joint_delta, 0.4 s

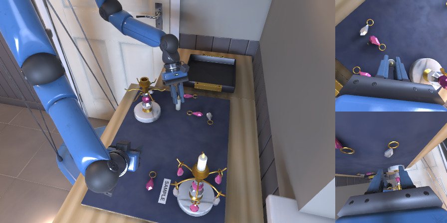R joints 41 22 52 39 -110 -130, 430 -343 75, -2 79 -62, -100 -2 0, 42. L joints -26 13 74 17 -62 144, 530 -67 64, 27 -42 -87, -84 -54 0, 18. Torso joints 833. Base. Camera 634 -731 668, -16 69 -71, 98 22 0

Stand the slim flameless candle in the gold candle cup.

R500499502500499500500 L499491563493446514482 B500500500
